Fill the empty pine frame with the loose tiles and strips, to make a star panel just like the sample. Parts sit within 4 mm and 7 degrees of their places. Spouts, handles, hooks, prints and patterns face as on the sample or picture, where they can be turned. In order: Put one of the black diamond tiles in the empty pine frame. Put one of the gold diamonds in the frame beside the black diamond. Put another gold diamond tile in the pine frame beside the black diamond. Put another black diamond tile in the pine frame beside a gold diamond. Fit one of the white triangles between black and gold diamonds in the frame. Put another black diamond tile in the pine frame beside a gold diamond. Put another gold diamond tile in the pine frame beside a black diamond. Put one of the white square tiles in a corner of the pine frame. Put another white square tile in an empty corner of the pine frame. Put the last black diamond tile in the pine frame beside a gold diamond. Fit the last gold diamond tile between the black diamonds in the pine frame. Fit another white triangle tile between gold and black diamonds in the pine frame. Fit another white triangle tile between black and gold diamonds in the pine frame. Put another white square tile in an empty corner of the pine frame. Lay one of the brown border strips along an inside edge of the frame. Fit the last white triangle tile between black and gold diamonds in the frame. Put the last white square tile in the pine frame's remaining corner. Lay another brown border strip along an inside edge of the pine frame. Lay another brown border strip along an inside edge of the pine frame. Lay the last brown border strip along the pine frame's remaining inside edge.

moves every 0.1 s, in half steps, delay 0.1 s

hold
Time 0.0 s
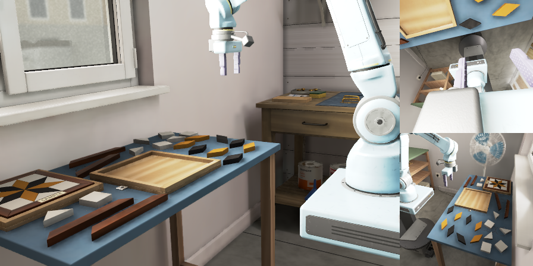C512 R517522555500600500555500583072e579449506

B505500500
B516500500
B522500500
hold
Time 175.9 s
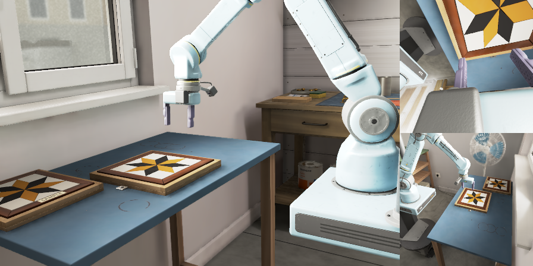C512 R490555533496600497417499556072e552458507

done
